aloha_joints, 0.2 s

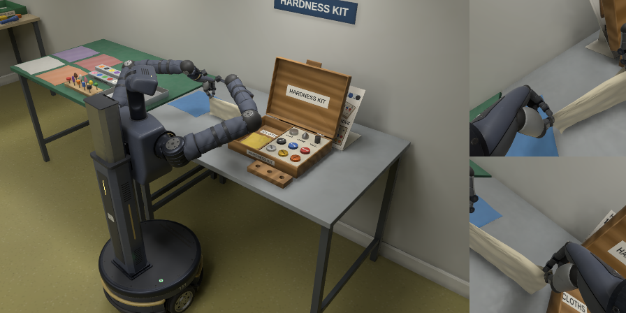R joints 112 35 -93 96 78 -72 60, 601 -94 112, 4 9 -100, 99 11 5, 0, tips 9 44 122, 17 53 124, 7 45 63, -10 43 56, -22 42 51. L joints 117 40 -98 102 79 -70 71, 587 118 113, 5 -17 -98, -100 -3 -5, 0, tips 15 -40 122, 17 -54 124, 7 -45 63, -10 -43 56, -22 -42 51. Torso joints 448. Base. Camera -859 -1468 1123, 60 59 -55, 69 -72 -1
[2.039, 0.703, -1.715, 1.781, 1.382, -1.218, 1.231, 0.00, 0.015, -0.040, 0.122, 0.017, -0.054, 0.124, 0.007, -0.045, 0.063, -0.010, -0.043, 0.056, -0.022, -0.042, 0.051, 1.955, 0.615, -1.619, 1.684, 1.361, -1.262, 1.054, 0.00, 0.009, 0.044, 0.122, 0.017, 0.053, 0.124, 0.007, 0.045, 0.063, -0.010, 0.043, 0.056, -0.022, 0.042, 0.051, 0.448, 0.000, 0.000, 0.000]

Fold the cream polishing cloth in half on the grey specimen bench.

[2.032, 0.733, -1.723, 1.867, 1.326, -1.210, 1.292, 0.00, 0.018, -0.059, 0.115, 0.020, -0.035, 0.114, 0.007, -0.045, 0.063, -0.010, -0.044, 0.055, -0.021, -0.041, 0.052, 1.944, 0.654, -1.625, 1.775, 1.312, -1.248, 1.114, 0.00, 0.018, 0.061, 0.114, 0.020, 0.034, 0.115, 0.007, 0.044, 0.063, -0.011, 0.043, 0.056, -0.022, 0.042, 0.051, 0.448, 0.000, 0.000, 0.000]
